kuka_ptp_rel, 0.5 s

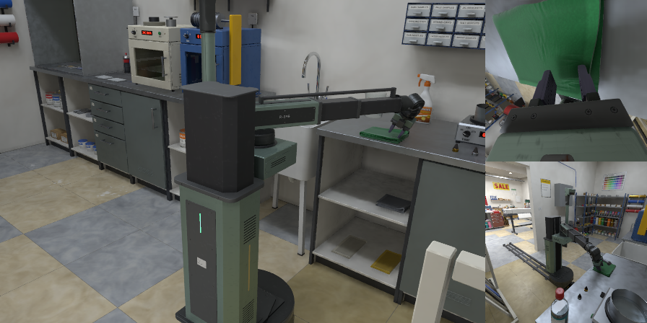R joints 32 172 199 27 -92 -34, 741 -334 922, 20 40 -89, 9 -91 -39, 40. Torso joints 615. Base. Camera -1202 -901 1485, 74 57 -36, 62 -79 1

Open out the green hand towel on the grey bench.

PTP_REL {A1 2.96, A2 9.1, A3 8.9, A4 4.84, A5 -1.95, A6 1.53}
GRIP(39.6)
